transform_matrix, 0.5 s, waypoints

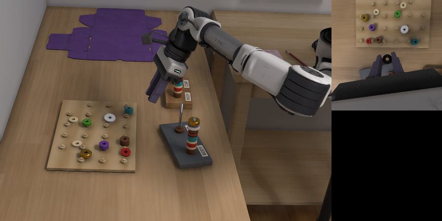R 717 91 136, 40 16 -90, 38 -93 0, 25. Base. Camera 570 1344 866, 7 -85 -52, -99 -12 6
matrix: 0.837 0.377 0.397 0.717 0.342 -0.926 0.159 0.091 0.427 0.003 -0.904 0.136; gripper: 0.025
base: 0.000 0.000 0.000

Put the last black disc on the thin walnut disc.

matrix: 0.826 0.416 0.381 0.640 0.378 -0.909 0.173 0.072 0.419 0.001 -0.908 0.126; gripper: 0.019
